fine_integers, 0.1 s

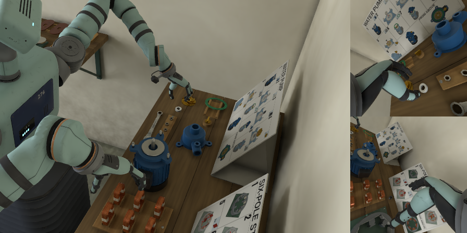R 465 -186 303, 0 0 -100, 84 54 0, 81, tips 13 -10 103, 18 89 104, 3 90 105. L 414 448 67, 0 0 -100, -95 -30 0, 40, tips 13 -13 104, 20 -66 105, 5 -65 105. Base. Camera 693 -603 938, -20 72 -67, 94 33 8
46461,-18632,30298,15099,27548,-83,8060,1269,-1047,10326,1780,8915,10422,341,8973,10523,41353,44757,6744,-25291,18607,-7,3954,1262,-1325,10420,1988,-6581,10504,543,-6499,10482,0,0,0

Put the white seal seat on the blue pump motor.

46435,-18675,30303,15099,27551,-82,8060,1258,-1031,10331,1785,8896,10429,337,8960,10529,41363,44783,6176,-25290,18567,-20,3838,1262,-1225,10420,1988,-6581,10604,543,-6599,10482,-2,4,1
